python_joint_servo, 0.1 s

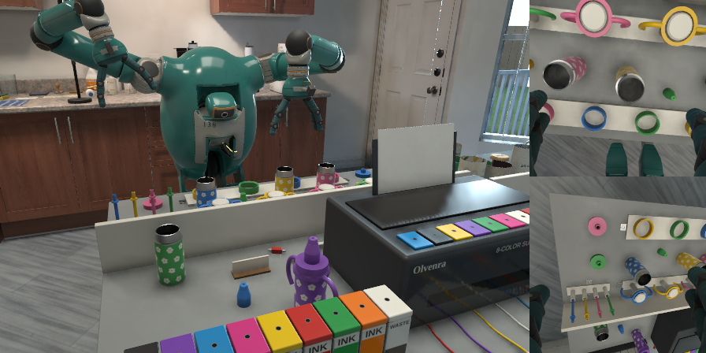R joints 44 114 -9 116 -50 82 119, 353 -327 351, 17 29 -94, -10 96 27, 126, tips 0 -75 146, 12 74 147, -12 74 147. L joints 102 46 -67 80 -84 99 -34, 533 116 250, 0 0 -100, 0 -100 0, 126, tips 0 75 145, 12 -74 147, -12 -74 147. Torso joints 470. Base. Camera 1478 -375 491, -87 36 -35, 38 92 0
right.servo_j([0.773, 1.997, -0.156, 2.028, -0.870, 1.434, 2.083])
right.gripper.move(0.126)
right.move_thumb(0.000, -0.075, 0.146)
right.move_index(0.012, 0.074, 0.147)
right.move_middle(-0.012, 0.074, 0.147)
left.servo_j([1.774, 0.810, -1.163, 1.389, -1.466, 1.734, -0.591])
left.gripper.move(0.126)
left.move_thumb(0.000, 0.075, 0.145)
left.move_index(0.012, -0.074, 0.147)
left.move_middle(-0.012, -0.074, 0.147)
torso.move(0.470)
base.move(0.000, 0.000, 0.000)

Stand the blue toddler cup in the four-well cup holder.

right.servo_j([0.922, 1.849, -0.292, 1.999, -0.943, 1.489, 2.030])
